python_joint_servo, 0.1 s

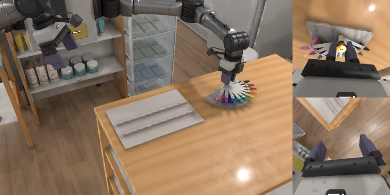R joints 102 23 -71 91 -80 94 11, 526 -26 336, 13 31 -94, 88 -47 -3, 94. L joints 77 72 -78 74 86 -89 -158, 507 603 76, 0 0 -100, -35 94 0, 25. Torso joints 623. Base. Camera 1290 -50 768, -72 27 -64, 35 94 0
right.servo_j([1.778, 0.402, -1.235, 1.595, -1.389, 1.634, 0.187])
right.gripper.move(0.094)
left.servo_j([1.348, 1.261, -1.354, 1.298, 1.506, -1.555, -2.753])
left.gripper.move(0.025)
torso.move(0.623)
base.move(0.000, 0.000, 0.000)

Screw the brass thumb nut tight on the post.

left.servo_j([1.348, 1.262, -1.354, 1.298, 1.506, -1.556, -2.757])
left.gripper.move(0.000)
